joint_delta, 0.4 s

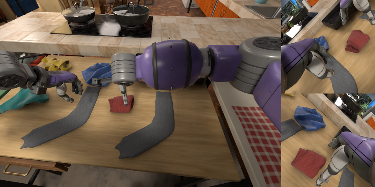R joints 111 14 -98 100 -134 78 -92, 521 64 913, 0 0 -100, 100 9 0, 96, tips 15 -12 123, 21 105 125, 4 107 125, -13 107 122. L joints 130 75 -118 119 68 -43 31, 482 260 932, -1 0 -100, -92 39 1, 26, tips 15 -26 124, 21 -67 125, 4 -67 125, -13 -68 122. Torso joints 425. Base. Head 0 49. Camera 167 0 1304, 66 0 -75, 0 -100 0

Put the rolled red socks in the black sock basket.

R475432490422485491511500t500501500i500501500m500500500r500500500 Lt500501500i500501500m500500500r500500499 E500500
